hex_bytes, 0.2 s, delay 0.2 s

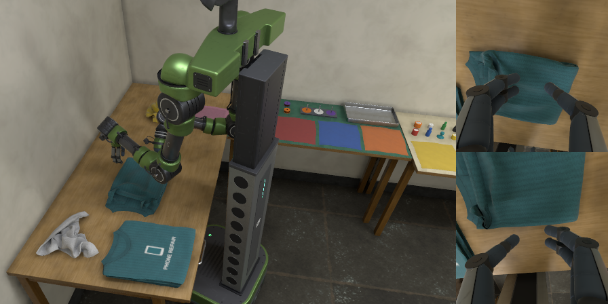R -267 1210 1308, -1 100 -6, 21 6 98, 40, tips 0 -29 145, 12 28 146, -12 28 147. L -474 1210 1340, 0 100 -6, 11 6 99, 40, tips 0 29 146, 12 -28 147, -12 -28 147. Base. Camera 2113, 3 65 76, 100 -5 0

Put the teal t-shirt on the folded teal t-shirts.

81A91684A8567FC7E2AE38008008008008008008008008007F892584C8568027FAAE3800800800800800800800800800800800800
